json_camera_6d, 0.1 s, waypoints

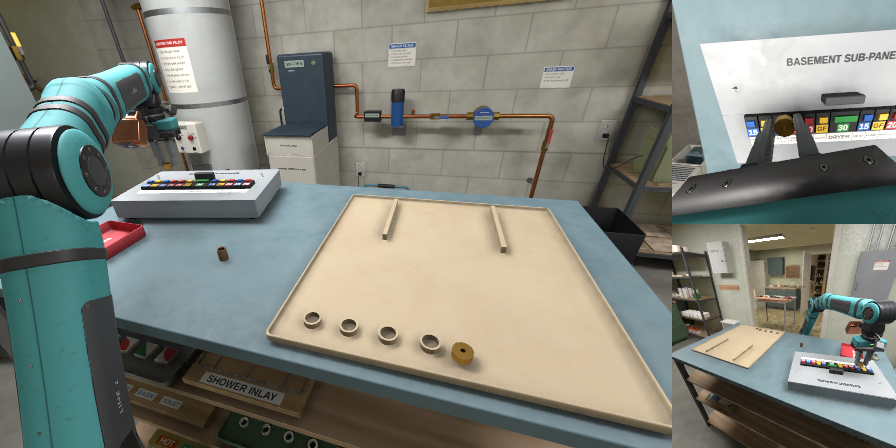R -505 -188 917, 6 87 48, 100 -8 2, 27. Base. Camera 1268, -6 -87 -49
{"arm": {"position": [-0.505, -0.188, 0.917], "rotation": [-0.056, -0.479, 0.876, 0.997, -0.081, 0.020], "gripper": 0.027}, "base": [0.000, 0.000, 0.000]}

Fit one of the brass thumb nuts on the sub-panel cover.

{"arm": {"position": [-0.556, -0.195, 0.955], "rotation": [-0.100, -0.481, 0.871, 0.993, -0.103, 0.057], "gripper": 0.000}, "base": [0.000, 0.001, 0.000]}
